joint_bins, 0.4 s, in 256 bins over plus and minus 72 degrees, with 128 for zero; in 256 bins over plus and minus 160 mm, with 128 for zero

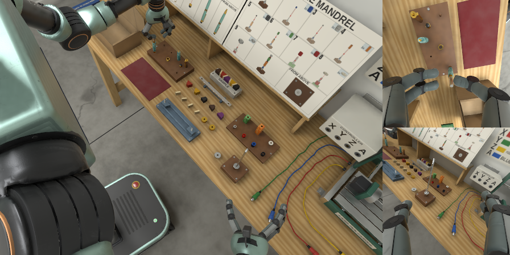R joints -41 58 102 -14 25 119, 409 -351 194, 75 55 -36, 66 -65 39, 126, tips 0 -75 146, 12 74 147, -12 74 147. L joints 21 21 75 18 -98 -11, 520 398 131, -1 2 -100, -100 9 1, 24, tips 0 21 130, 12 -20 131, -12 -20 130. Torso joints 931. Base. Camera 170 -336 927, 27 35 -90, 84 -54 4

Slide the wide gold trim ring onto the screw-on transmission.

128 128 128 128 128 128 255 128 128 128 128 128 128 128 128 128 129 124 129 126 127 157 48 128 128 128 128 128 128 128 128 128 128 128 128 128
